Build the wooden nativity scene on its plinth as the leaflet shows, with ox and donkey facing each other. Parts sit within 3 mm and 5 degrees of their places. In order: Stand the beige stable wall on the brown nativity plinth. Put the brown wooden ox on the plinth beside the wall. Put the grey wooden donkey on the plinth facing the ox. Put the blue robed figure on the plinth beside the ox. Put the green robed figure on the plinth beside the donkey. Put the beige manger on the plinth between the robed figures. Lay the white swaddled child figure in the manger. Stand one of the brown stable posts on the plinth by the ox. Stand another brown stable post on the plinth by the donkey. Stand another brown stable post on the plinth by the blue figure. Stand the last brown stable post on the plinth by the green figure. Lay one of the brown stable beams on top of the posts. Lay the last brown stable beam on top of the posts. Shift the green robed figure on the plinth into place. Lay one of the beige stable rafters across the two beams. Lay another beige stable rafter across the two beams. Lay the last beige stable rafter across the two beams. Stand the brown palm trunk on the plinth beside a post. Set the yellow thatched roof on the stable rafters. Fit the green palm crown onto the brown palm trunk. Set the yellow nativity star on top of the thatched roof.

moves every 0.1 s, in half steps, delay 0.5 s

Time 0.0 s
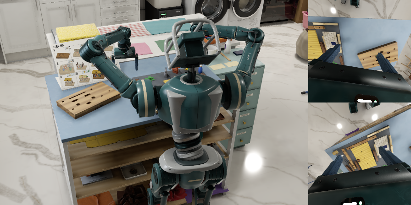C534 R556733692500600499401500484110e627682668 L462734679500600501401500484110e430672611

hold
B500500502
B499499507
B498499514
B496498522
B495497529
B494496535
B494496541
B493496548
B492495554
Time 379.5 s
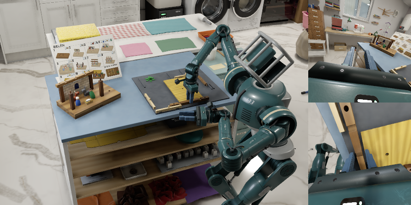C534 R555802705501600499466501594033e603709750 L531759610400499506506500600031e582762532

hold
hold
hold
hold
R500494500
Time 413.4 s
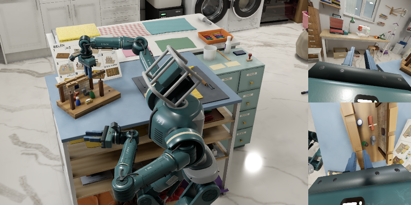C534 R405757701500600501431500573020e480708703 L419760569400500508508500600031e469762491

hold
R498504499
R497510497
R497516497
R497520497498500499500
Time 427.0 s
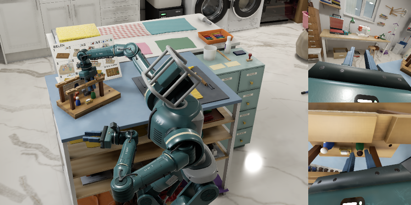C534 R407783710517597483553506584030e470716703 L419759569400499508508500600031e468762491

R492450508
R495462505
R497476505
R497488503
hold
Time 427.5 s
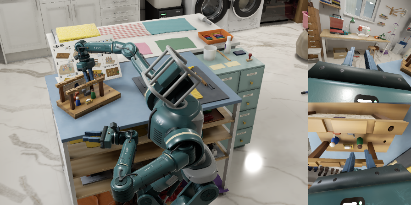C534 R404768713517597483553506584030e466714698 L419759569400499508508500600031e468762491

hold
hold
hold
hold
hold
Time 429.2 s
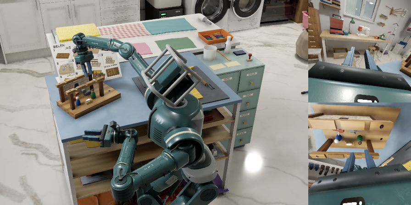C534 R403758714517597483553505584030e464711696 L419755569400499508508500600031e468758491

R500456500e500456500 L500458500e500456500
R500458500e502456500 L500458500e500458500
R500456500e500456500 L500454500e500456500
R500456500e500456500 L500454500e500456500
R500456500e500456500 L500456500e500456500
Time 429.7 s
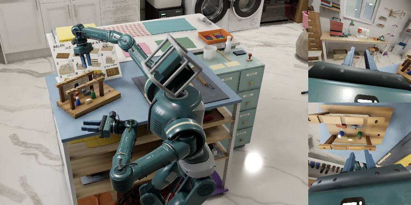C534 R403744714517597483553506584030e464698696 L419742569400499508508500600031e468745491

R500458500e502456500 L500460500e500458500
R500458500e502456500 L500458500e500458500
R500460500e502456501 L500458500e500458500
R500466500e503458503 L500464500e500460500
R500476500e503466503 L500476500e500470500
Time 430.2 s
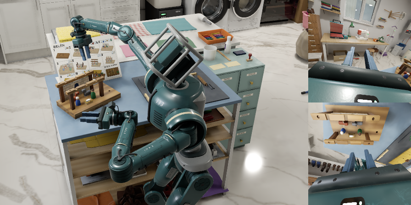C534 R403732714517597483553505584030e464686696 L419730569400499508508500600031e468733491

R500488500e502484501 L500490500
Re500496500
hold
hold
hold
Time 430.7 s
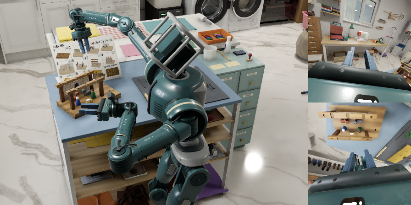C534 R403723714517597483553505584030e464676696 L419720569400499508508500600031e468724491

R512508499500504500500
R529520500500506500500
R553534498500510500500
R570548494500514500497
R580556492500518500500
R584560491501518498500
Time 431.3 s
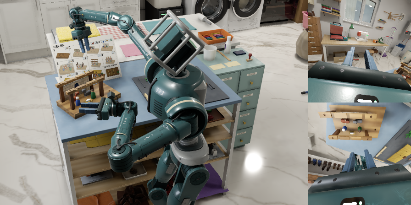C534 R404722714517597483554505584030e466674697 L419720569400499508508500600031e468722491

R586560490501516498500e584500528
R586560490500516498500e577494515
R586558490500518498500
R586560492500518498500
R586560492499518496500
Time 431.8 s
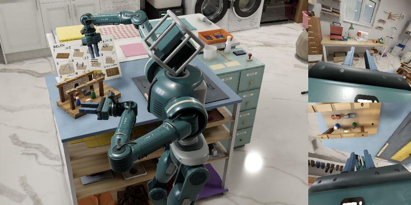C534 R418733713515597481563505578027e484672708 L419720569400499508508500600031e468722491

R586560492501518496500
R585560493501518498500
R585560493500516498500
R586560492500516498500
R586560490500518498500
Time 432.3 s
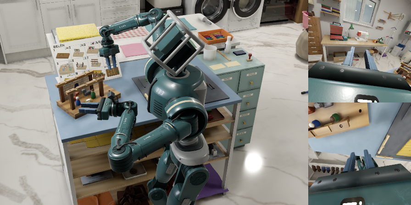C534 R444751710513597479576504565027e508670711 L419720569400499508508500600031e468722491

R584560491501518498500
R585560493501518498500
R581556494500516498500
R574552493500514498500
R556540495500512498500
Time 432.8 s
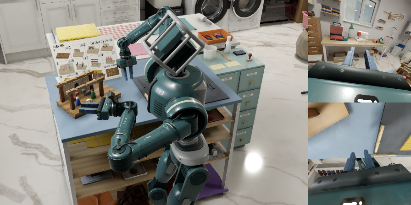C534 R468768707511597477586503551027e520666708 L419720569400499508508500600031e468722491

R536526496501508498500
R518512498
hold
R500500500500500500500
hold
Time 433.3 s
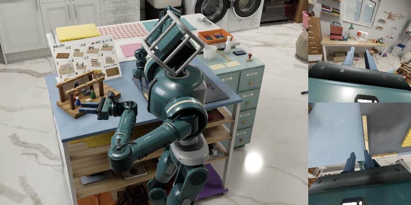C534 R490784705509596475593501537027e523667708 L419720569400499508508500600031e468722491

R500500502
R500504502
R501512504
R504520507
R506524509
R504522507
R501516504
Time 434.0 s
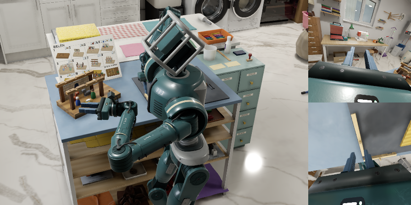C534 R493786705509597476594500535027e523667708 L419720569400499508508500600031e468722491

hold
hold
hold
R500500500
hold
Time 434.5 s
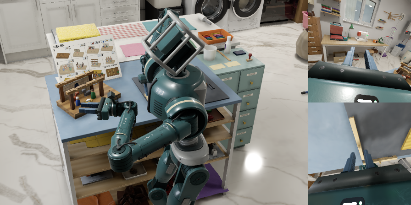C534 R494791707509597475594500535027e521670711 L419720569400499508508500600031e468722491

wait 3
R500508500
R500520500
R499532502
R498538500
R500534500500502500500
R500528500
R500518500500500500500
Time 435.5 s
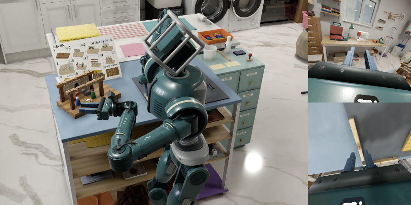C534 R494793707509597476594500535027e519672712 L419720569400499508508500600031e468722491

R500510500
R500504502
hold
hold
R500500498500500500474
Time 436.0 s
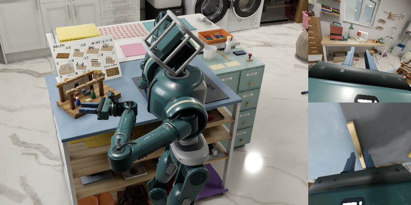C534 R494802707509596475594500534027e514678716 L419720569400499508508500600031e468722491

hold
R500500500
hold
hold
hold
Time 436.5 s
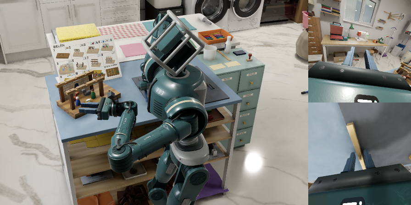C534 R494803707509597475594500534025e514679717 L419720569400499508508500600031e468722491

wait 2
R500492500
R500480500
R495466503500492500500e522480487
R487458507500482500500
R476458512500468500500
R464462514500454500500
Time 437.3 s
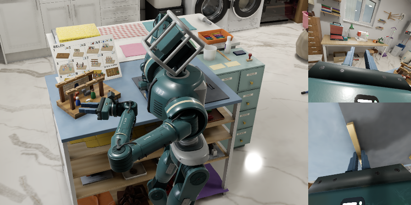C534 R494803707509597475594500534011e514678716 L419720569400499508508500600031e468722491

R456464514500442498500
R453466511500438500500
R452468507500436500500
R453468501500436500500e491508506
R454468496500436500500
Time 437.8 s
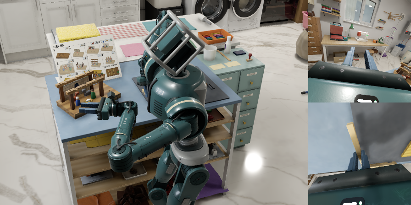C534 R490793709513597478586500551011e517673713 L419720569400499508508500600031e468722491

R454466494500436500500
R454466494500436500500
R448468496500436500500
R442468499500436500500
R437468502500438500500
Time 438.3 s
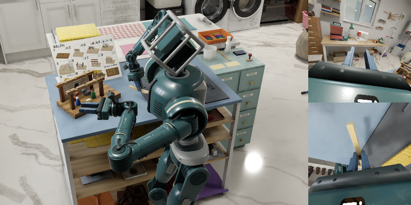C534 R477784711524597489542500591011e514674714 L419720569400499508508500600031e468722491

R433466505500438500500
R430466506500436500500
R423466505500436500500
R418468502500436500500
R414468500500436502500
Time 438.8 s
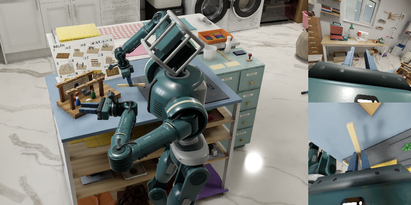C534 R465775710526597503487500599011e510677716 L419720569400499508508500600031e468722491

R415468497500438502500e456562514
R423472497500444500500
R434476497500452500500e460554505
R439478496500458500500e464510494
R434474491500454502500e458456477
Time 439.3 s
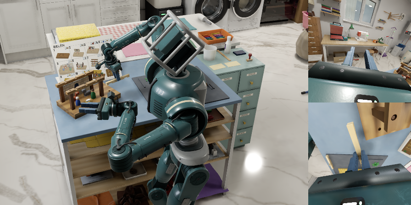C534 R444766711520597517433501574011e501686719 L419720569400499508508500600031e468722491

R425472485500450502500e451434466
R417470480500446502500
R411468478499440502500
R405466473498436500500
R404464467500434500500
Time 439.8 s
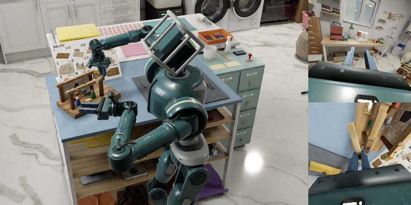C534 R424759710509597524405501532011e490698721 L419720569400500507507500600031e468722491

R407466464500436502500
R414468465499438502500
R428472472499448502500
R448478479500464502500
R470488486500480502500
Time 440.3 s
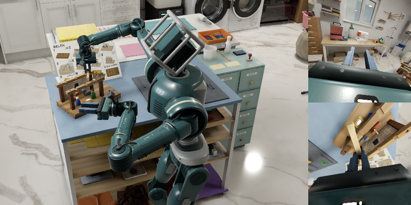C534 R402751705496597525402501479011e476684711 L419720569400499507507500600031e468722491

R488494494
hold
hold
hold
R500510500495500505500
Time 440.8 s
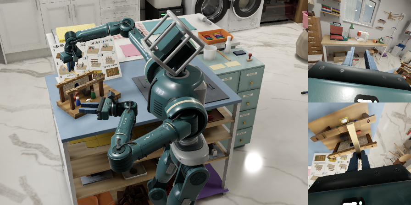C534 R380743697483597519426500433011e463680700 L419720569400500508508500600031e468722491

R498524499490498511500
R497542497483498516500
R495554495477500524500
R495558495475500526500
R497554495479500523500
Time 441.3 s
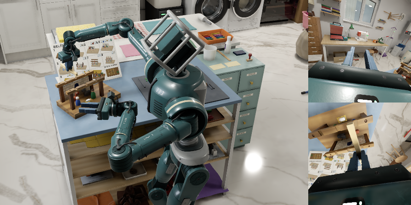C534 R379742696482597519427500432011e463680700 L419720569400499508508500600031e468722491

R497544497485500516500
R498534499492500508500
R500522498495498503500
R501512498
R500504500500500500500
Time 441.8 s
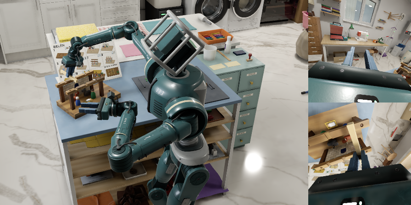C534 R378755695464593501430473434011e471691711 L419720569400499508508500600031e468722491

R500502500
hold
hold
hold
hold
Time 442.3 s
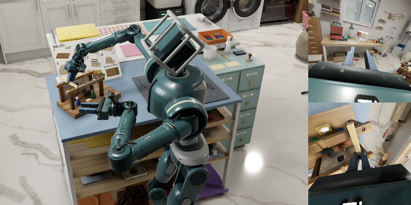C534 R378762694458591495432465436011e472694713 L419720569400499508508500600031e468722491

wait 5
R500502502e501510504
R500506502e503508503
R502508501
R500506500
R500508500
R500512500
R502512500
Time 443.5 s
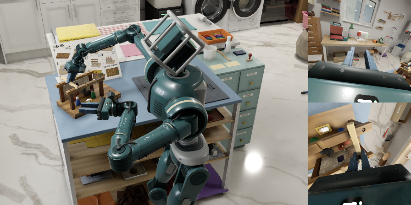C534 R378762694458591495432465436011e472695713 L419720569400499508508500600031e468722491

R502508501
R502506501
R502504501
R503502503
R503502503505502495500
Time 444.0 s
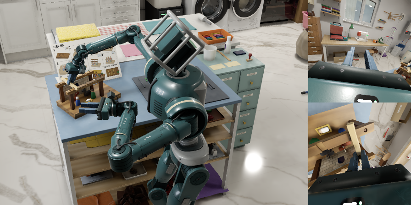C534 R378765695458591495432465436011e472696713 L419720569400499508508500600031e468722491

R500502502508502490500
R500504500513500485500
R500504500518500481500
R500506500520500479500
R500506500518500479500
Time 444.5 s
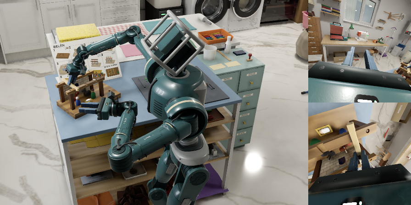C534 R379766695458591495432465436011e473696714 L419720569400499508508500600031e468722491

R500504500516500482500
R500506498515500484500
R500504498508500490500
R500504500503500495500
hold
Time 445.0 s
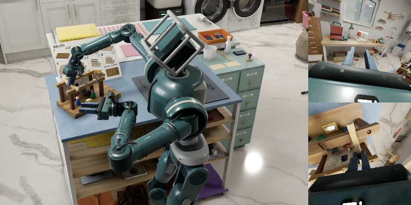C534 R379767695473596510428487432011e462690704 L419720569400499507507500600031e468722491

hold
R500500500500500500500
hold
hold
hold
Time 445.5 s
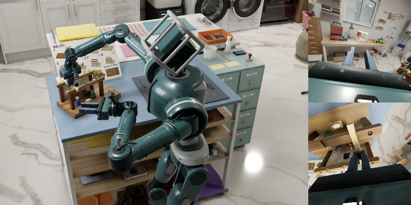C534 R379767695483597519427500432011e457688699 L419720569400499508508500600031e468722491

R498500500500500500510
R498500500500500500509
hold
R500500500
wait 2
R500494500
